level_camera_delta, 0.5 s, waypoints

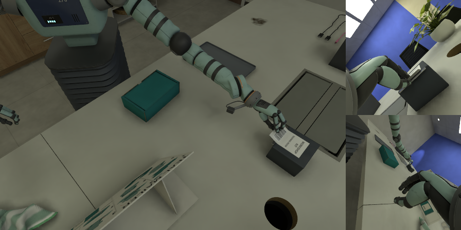R -571 584 438, 34 94 3, 93 -35 8, 19, tips 12 24 105, 18 55 105, 3 55 105. L 341 628 417, 47 73 -49, -51 68 53, 0, tips 13 -31 105, 18 -43 106, 3 -44 105. Base. Camera 1470, -2 79 61, 100 3 0

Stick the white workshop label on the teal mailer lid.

R500500501500500500499t500500500i500500500m500500500 L485447515500500500499t501485495i499511496m500503497 B500500500
